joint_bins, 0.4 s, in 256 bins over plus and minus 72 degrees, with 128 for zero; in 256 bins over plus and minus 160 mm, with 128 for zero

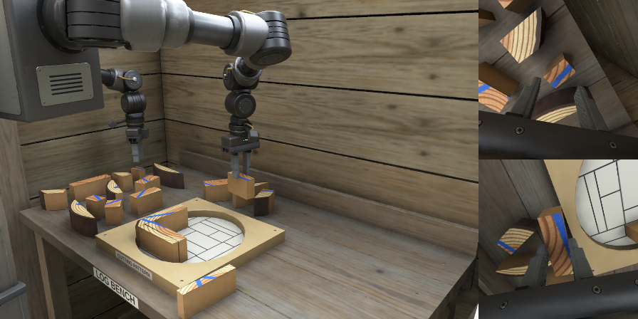R joints 84 28 -113 84 -64 -2 76, 550 -248 155, 0 0 -100, -94 34 0, 29. L joints 68 17 -78 38 -76 -17 47, 630 269 109, 0 0 -100, 86 51 0, 49. Torso joints 945. Base. Camera -454 -887 556, 81 52 -29, 54 -84 -1

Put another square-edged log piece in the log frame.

128 128 128 128 128 128 128 45 128 129 128 130 128 127 129 114 128 36 126 134
